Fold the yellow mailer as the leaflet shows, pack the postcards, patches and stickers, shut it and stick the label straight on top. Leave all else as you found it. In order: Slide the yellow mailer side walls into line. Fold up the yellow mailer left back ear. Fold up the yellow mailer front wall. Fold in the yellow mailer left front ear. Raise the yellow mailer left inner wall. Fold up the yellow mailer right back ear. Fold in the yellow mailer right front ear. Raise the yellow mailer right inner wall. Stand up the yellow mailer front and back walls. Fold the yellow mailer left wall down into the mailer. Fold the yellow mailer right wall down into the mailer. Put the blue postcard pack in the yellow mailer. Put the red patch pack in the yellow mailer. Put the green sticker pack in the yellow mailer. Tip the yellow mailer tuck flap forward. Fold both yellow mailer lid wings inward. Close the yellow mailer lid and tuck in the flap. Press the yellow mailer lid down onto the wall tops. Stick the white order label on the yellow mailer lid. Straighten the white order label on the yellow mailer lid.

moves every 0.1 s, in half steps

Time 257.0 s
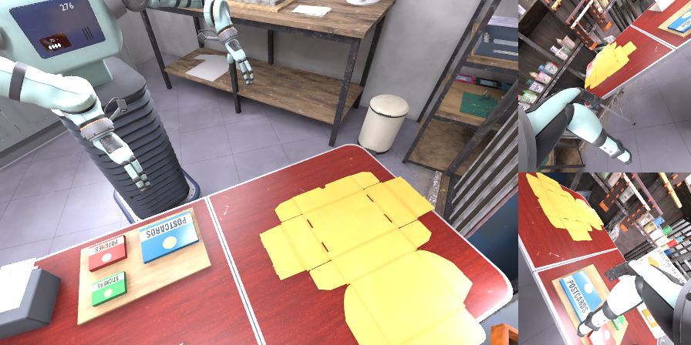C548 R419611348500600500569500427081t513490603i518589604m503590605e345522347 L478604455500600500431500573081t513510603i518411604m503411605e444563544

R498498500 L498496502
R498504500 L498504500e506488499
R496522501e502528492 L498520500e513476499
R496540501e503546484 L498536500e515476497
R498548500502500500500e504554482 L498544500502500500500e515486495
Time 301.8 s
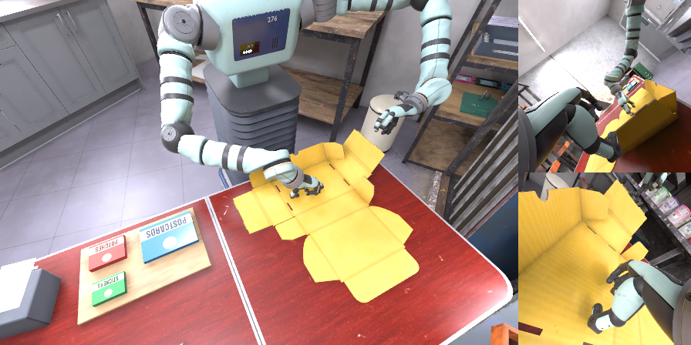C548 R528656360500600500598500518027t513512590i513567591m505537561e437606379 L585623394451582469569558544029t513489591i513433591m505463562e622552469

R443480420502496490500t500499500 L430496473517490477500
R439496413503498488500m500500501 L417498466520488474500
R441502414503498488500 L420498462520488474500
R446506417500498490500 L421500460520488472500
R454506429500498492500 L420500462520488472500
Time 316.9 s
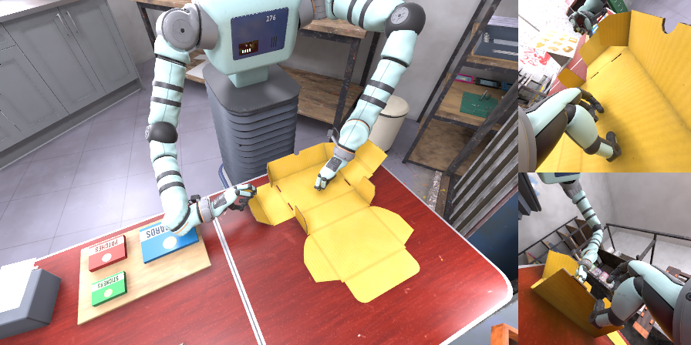C548 R488643350579557524555418517022t513517589i513567592m505537562e418620398 L546659374502600500570499571023t512487590i514440590m505463559e591558424

R510504502t501494502
Rt501492502 Lt502502501i499492502
Rt500492502 Lt502502501i498493502m500500501
Rt500492501 Li499493502
Rt501492501 Li499493501
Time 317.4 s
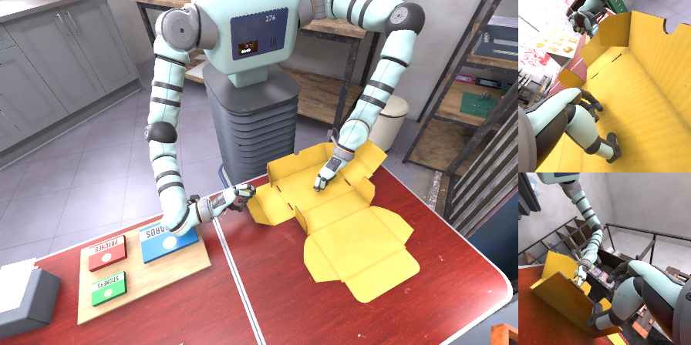C548 R488643350579557524554418517027t513512590i513567592m505537562e418620398 L546659373501600500571499571028t511489591i513434590m505463562e591558424

hold
Rt501494500 Li499494502
Li499495502
Lt503500500
Rt502498500
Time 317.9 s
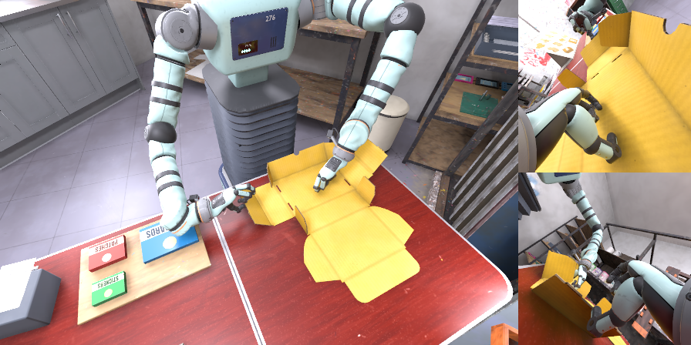C548 R488643350578557523555418517031t512509591i513567592m505537562e418620398 L546659373501600500571499571029t511489591i513432590m505463562e591558424

R506512501498498508500e508506502
R493518494495498523500t502499500e500502502 Lt504500500i499496503
R488526491493500533500
R488530491491500535500t502501500 Lt504500500
R491536494491500535500t500502500 Lt504500500i498497503
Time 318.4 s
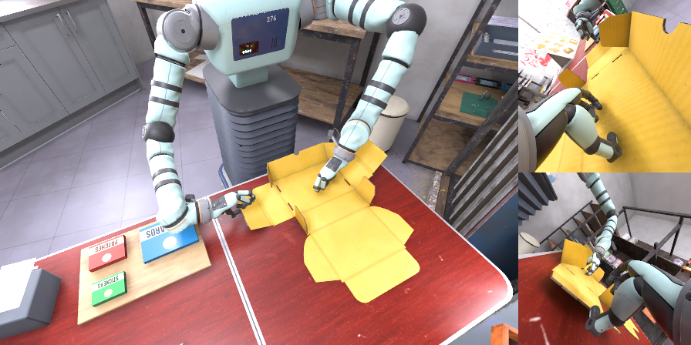C548 R485650348561577519573436523031t514508591i513567592m505537562e416619397 L546659373501600500571500570029t512489590i514431591m505463562e591558424

R499542496491500535500t499503500
R514530503493500525500
R530508511
R534486515 Li498497503
R528466512500500498500t499501499 Lt505500500
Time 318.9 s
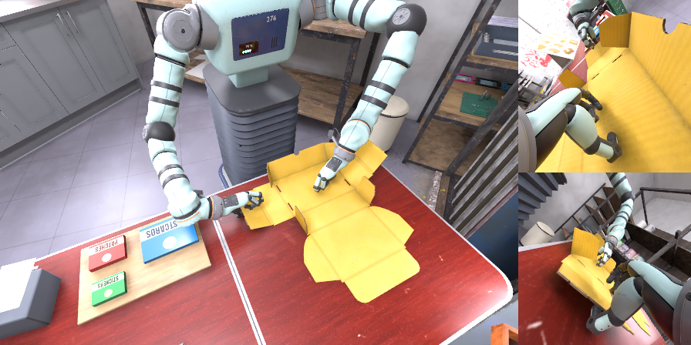C548 R490653350549586515582448526029t513511591i513567592m505537562e416619397 L546659373500600499571500570029t512489590i513432591m505463562e591559424

R525450509502500492500
R527440510504500491500 Li498497503
R534440513504500491500
R541444517502500492500
R549450521500500498500
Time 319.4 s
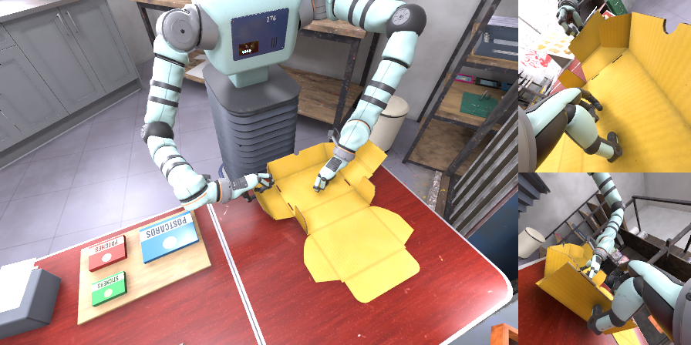C548 R499638354555582516578443524028t513511590i513567592m505537562e415619397 L546659373500600499571500570029t513489590i513433591m505463562e591559424

R555456522500500502500
R562466526499500506500t501500500
R566478528498500508500
R567488529498500508500
R567502529499500506500
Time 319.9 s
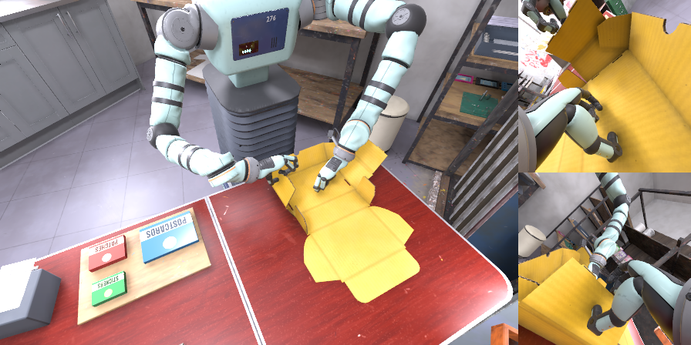C548 R515631362549586515582449526029t513511590i513567592m505537563e421618394 L546659373500600499571500570029t513489590i513432591m505463562e591559424

R567514529499500506500t501501500 Li498496503
R564518526498500508500
R541514517
hold
R480492490501500496500
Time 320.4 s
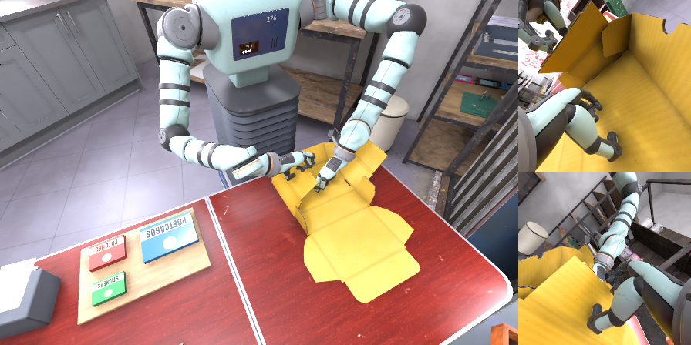C548 R525634367546588514584452526028t513512591i513567592m505537562e429620393 L546659373500600499571501570029t513489590i513432591m505463562e591559424

R450484477501500494500
R435486470504500493500e463496509 Lt505500500i497496503
R433494469504500491500
R435504470502500490500
R440512473502500492500 L501520504
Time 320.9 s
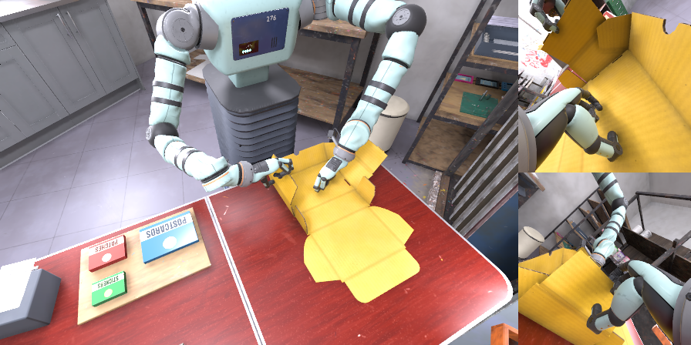C548 R510631360552584516580446525028t513512591i513567592m505537562e420618395 L546659373500600499571501570028t513488590i513432591m505463562e592559424

R454514478 L501486506502494500500
R470514485502500498500 L500444510502490498500t504501500
R477510493502500498500 L496428518502480498500t498501500i499500499
R478508497500500498500 L492442529504468499500t496500500i501503497
R478506495500500498500i500500499m500499500 L491460533504464501500t496500500i501504497
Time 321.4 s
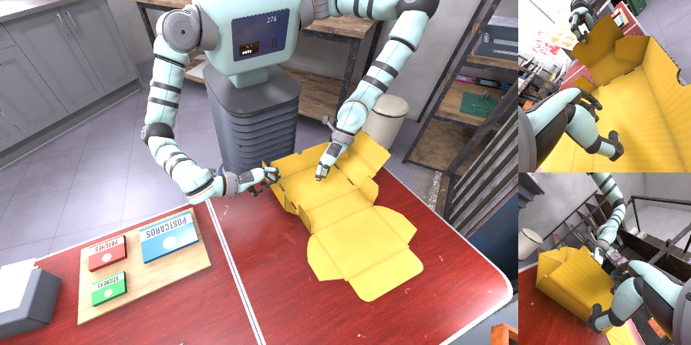C548 R501635355555582517578442524028t513512591i513568592m505537562e416618397 L544647377500600502557498582029t515489590i513431592m505463562e595548427

R479502493 L491472533504464501500
R481494492500500500500 L493478531504462499500
R483486492 L493478531502462498500
R485480495 L491476531502464498500
R484476497m500501500 L491476531504464499500
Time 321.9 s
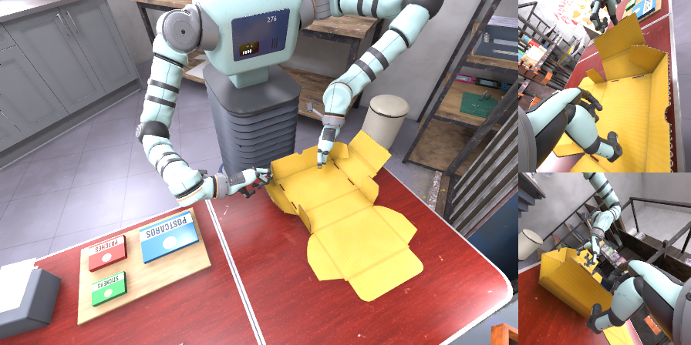C548 R496632353555582517578442524028t513512591i513568591m505536562e413616396 L542640386500600505524495597029t513489590i513432591m505463562e600548432

R484476497 L491478531504464499500
R487478495 L491478531502464498500e490492492
R489478496 L491476531502462498500e484488488
R486478497 L491476531504462499500e481486486
R486480497 L491478531504464499500
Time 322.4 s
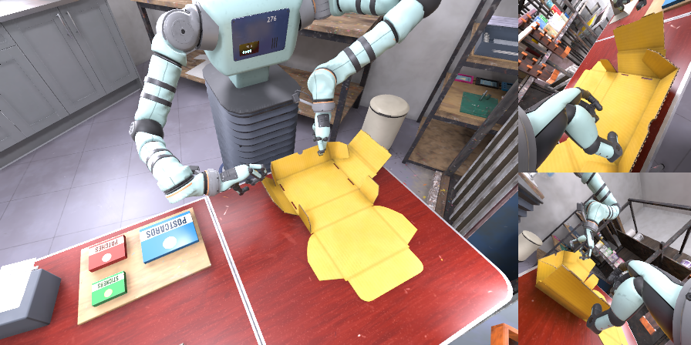C548 R492627351555582517578442524028t513512591i513568591m505537562e410613394 L540634394498600508488492599029t513489590i513432591m505463562e597545430

R488482497 L491478533504464499500
R490480498 L491476531504462499500
R492484498 L494476529504464499500
R496490499 L495484522502476498500
hold
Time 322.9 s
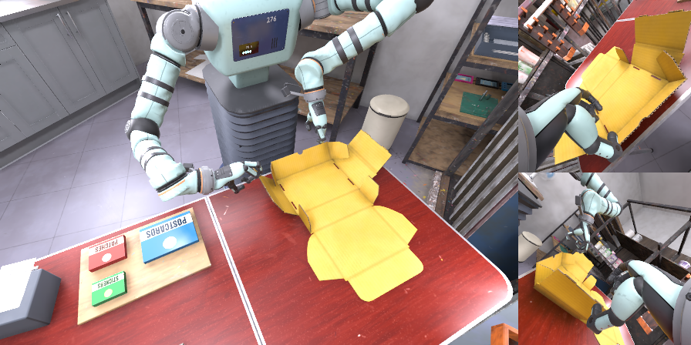C548 R490623350555582517578442524028t513512591i513568591m505537562e408611393 L537629400496599509461490592029t513489590i513432591m505463562e591541426

hold
hold
hold
hold
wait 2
R501496506 L501498506
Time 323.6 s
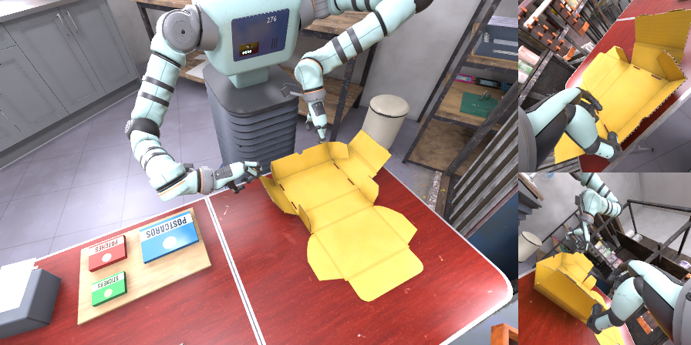C548 R490623350555582517578442524028t513512591i513568591m505537562e408612393 L538629400496599510461490592029t513489590i513432591m505463562e591541426

R501494506
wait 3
Li500500501
Lt501502505i500496506m500500506
Lt501508511i501489512m499495522
Lt501515513i502482512m498473538
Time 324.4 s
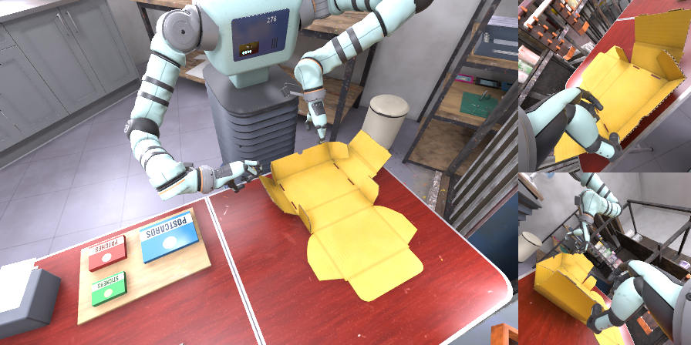C548 R490623350555582517578442524028t513512591i513568591m505537562e408611393 L538629401496599510461490592034t514492596i513427598m505464570e591541426

Lt499518508i504486507m498453536
Lt500514502i504491501m499456520
Lt499507499m501470505
Lm501486500
hold
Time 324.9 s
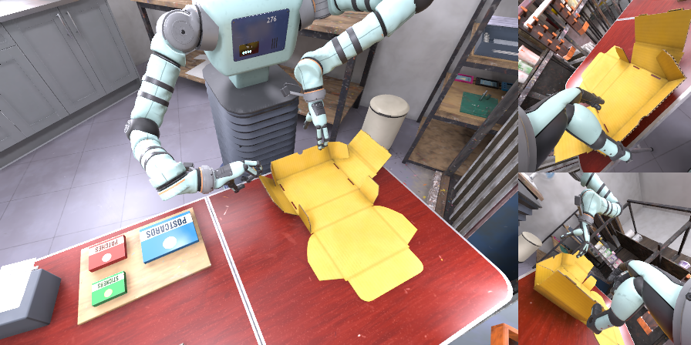C548 R490623350555582517578442524028t513512591i513568591m505537562e408611393 L538629401496599510461490592081t513510603i517411604m504413605e591541426

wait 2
Lt500501500
Rt500499500i500501501
Rt500494506i500509504m500502508
Rt501482510i501524505m498517527
Rt501471507i503535500m498549534
Rt499465495i505532495m499569520
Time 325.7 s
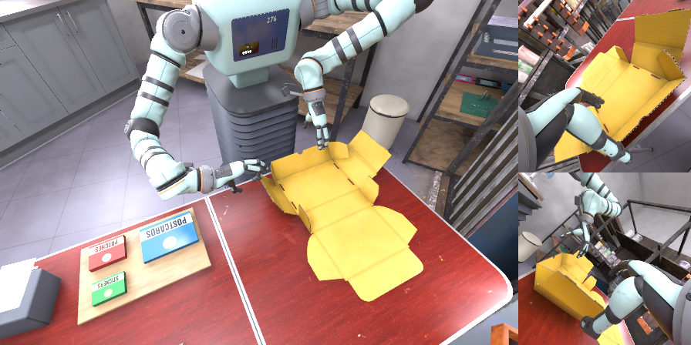C548 R490623350555582517578442524063t514496600i514590596m503552589e408611393 L538629401496599510461490592081t513511603i517411604m504410606e591541426

Rt498473489m500555504
Ri502508496
Rm500512494
hold
R507496497500498502500t500505504i500495504m500496504 L503502505t500490501i500504501m500504499
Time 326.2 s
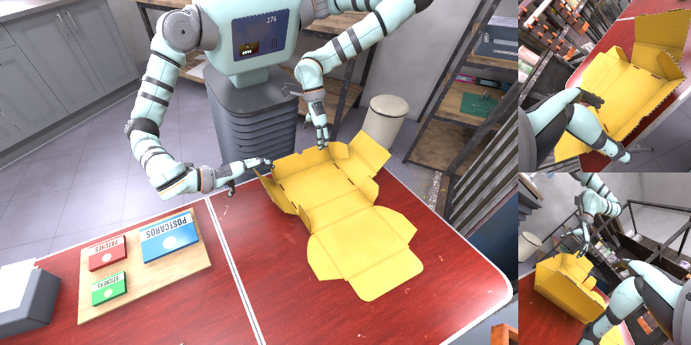C548 R490623350555582517578442524081t512469589i518610590m503609591e408611393 L538629401496599510461490592081t513511603i517411604m504410606e591541426

R521490486498496510500t501510508i500489508m500489509 L509516508i500510501m500510499
R534486475496496518500t500511508i500488509m500488509 L512528511t500491501i500512501m500511500
R539486470495496522500t500509506i500488508m500488508 L512532511500502500500t499493500i501505500m500506500
R539486472495496522500i500488507m500488506 L510530508i501504499m500506500
R536484473496496520500t500504502i500488506m500488504 L507528506t500492501i500503500m500502500
